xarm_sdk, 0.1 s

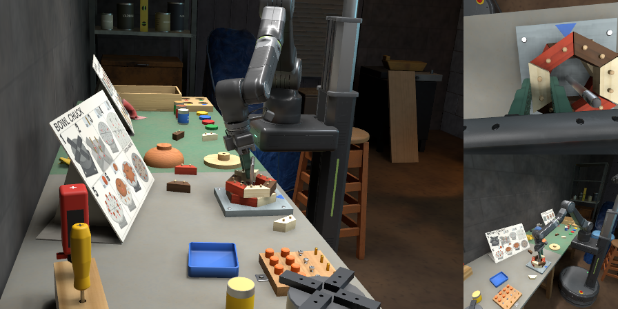R 319 552 76, -26 -1 -97, -1 100 0, 25. Base. Camera 659 1884 527, -21 -94 -28, -98 20 5
arm.set_servo_cartesian([319.0, 552.0, 75.9, -179.9, -14.9, -179.4])
arm.set_gripper_position(191)
base.move(0.0, 0.0, 0.0)

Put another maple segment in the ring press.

arm.set_servo_cartesian([319.5, 552.8, 67.1, -180.0, -14.9, -179.4])
arm.set_gripper_position(11)
